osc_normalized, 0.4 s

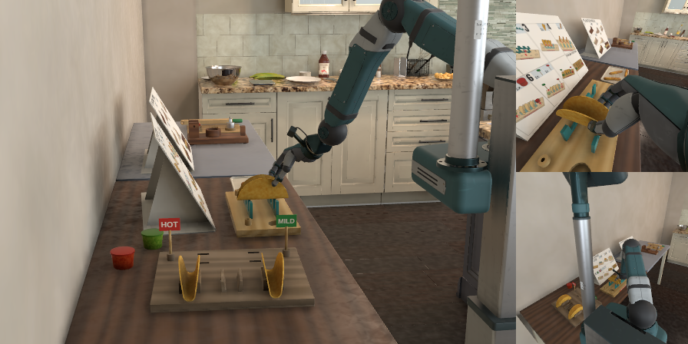R 567 430 123, 2 60 -80, 100 -1 2, 36, tips 15 21 124, 21 72 126, 4 71 125. Base. Camera -1191 688 597, 96 -12 -25, -12 -99 -1

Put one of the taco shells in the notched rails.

[-0.013, 0.000, -0.140, 0.014, -0.001, 0.002, 0.57, 0.000, 0.000, 0.000, 0.000, 0.000, 0.000, 0.000, 0.000, 0.000, 0.000, 0.000, 0.000]
